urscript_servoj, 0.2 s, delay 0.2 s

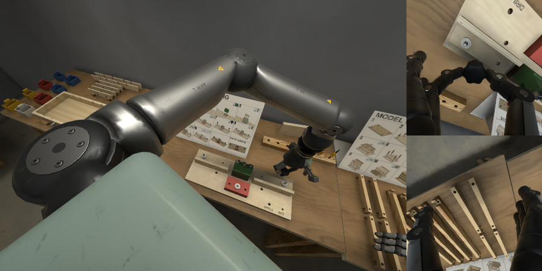R joints 101 59 -125 91 -64 5 31, 518 -433 119, 0 0 -100, 0 100 0, 126, tips 0 -75 145, 23 74 147, 0 74 147, -23 74 147. L joints 92 3 -109 77 -71 5 125, 541 -22 130, 0 -1 -100, -77 64 -1, 30, tips 0 25 145, 23 -78 145, 0 -22 146, -23 -84 143. Torso joints 854. Base. Head 42 53. Camera 111 47 732, 45 41 -80, 67 -75 0
servoj([1.7676, 1.0262, -2.1873, 1.5832, -1.1193, 0.0928, 0.5456]) # right
rq_move(0) # right
set_thumb([0.000, -0.075, 0.145]) # right
set_index([0.023, 0.074, 0.147]) # right
set_middle([0.000, 0.074, 0.147]) # right
set_ring([-0.023, 0.074, 0.147]) # right
servoj([1.5985, 0.0560, -1.9080, 1.3464, -1.2397, 0.0953, 2.1747]) # left
rq_move(195) # left
set_thumb([0.000, 0.025, 0.145]) # left
set_index([0.023, -0.078, 0.145]) # left
set_middle([0.000, -0.022, 0.146]) # left
set_ring([-0.023, -0.084, 0.143]) # left
set_torso([0.854])
set_base([0.000, 0.000, 0.0000])
set_head([0.7282, 0.9183])

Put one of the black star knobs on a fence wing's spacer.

servoj([1.7735, 1.0295, -2.1791, 1.5905, -1.1319, 0.0913, 0.5483]) # right
servoj([1.5464, -0.0567, -1.9082, 1.2059, -1.2358, 0.0916, 2.1554]) # left
rq_move(224) # left
set_thumb([0.000, 0.015, 0.142]) # left
set_middle([0.000, -0.007, 0.141]) # left
set_ring([-0.023, -0.089, 0.140]) # left
set_torso([0.852])
set_base([0.000, 0.000, -0.0003])
set_head([0.7265, 0.9183])
